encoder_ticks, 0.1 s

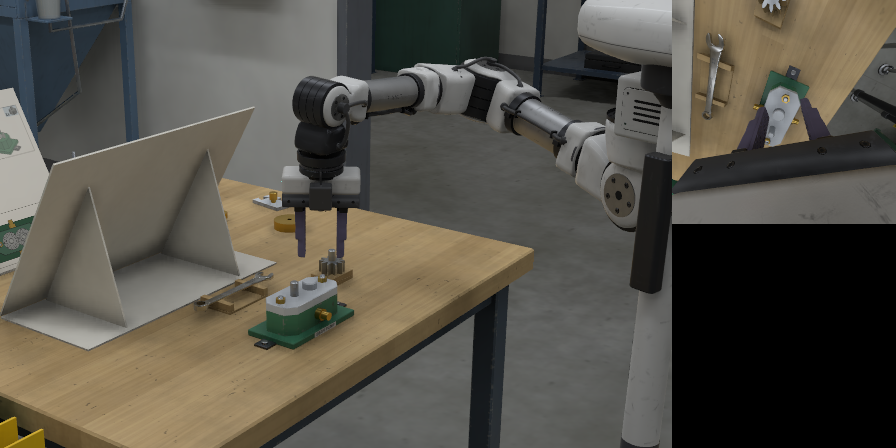R joints 13 101 -81 110 -79 98 140, 586 306 108, 6 -4 -100, -67 -74 -1, 45. Torso joints 597. Base. Camera -591 1314 683, 71 -62 -33, -66 -75 0
2193,3199,1128,3295,1146,3159,3640,45,597,0,0,2048

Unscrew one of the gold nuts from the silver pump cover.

2215,3175,1127,3302,1155,3133,3685,20,597,0,0,2048
